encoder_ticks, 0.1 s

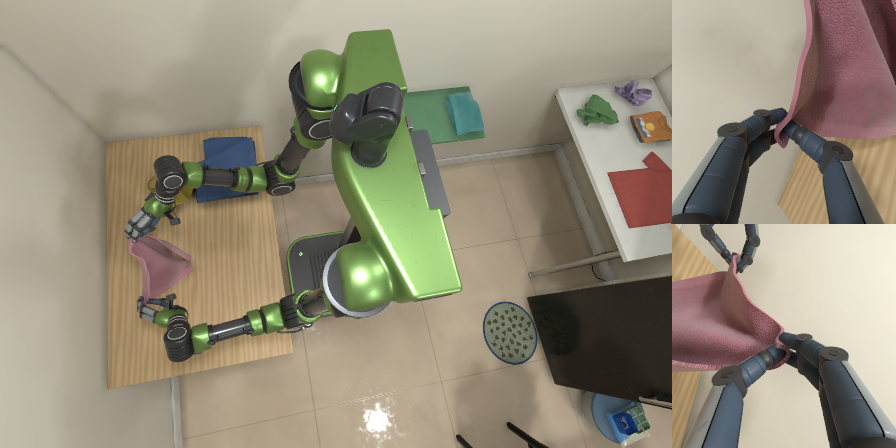R joints -4 14 113 20 -97 -28, 655 -61 455, 74 63 -25, 19 17 97, 0, tips 0 -7 145, 12 3 146, -12 4 147. L joints 6 14 90 42 -89 -14, 684 120 330, 78 -55 -29, -54 -35 -77, 0, tips 0 5 145, 12 -5 147, -12 -3 146. Torso joints 818. Base. Camera 204 294 1524, -14 -27 -95, -98 18 9
2000,2205,3338,2276,947,1725,0,0,-7,145,12,3,146,-12,4,147,2113,2205,3074,2528,1031,1884,0,0,5,145,12,-5,147,-12,-3,146,818,0,0,2048

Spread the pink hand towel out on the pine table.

2041,2221,3308,2316,936,1659,0,0,24,124,12,-21,132,-12,-22,131,2102,2236,3117,2431,997,1827,0,0,-26,124,12,22,131,-12,20,132,818,0,0,2048
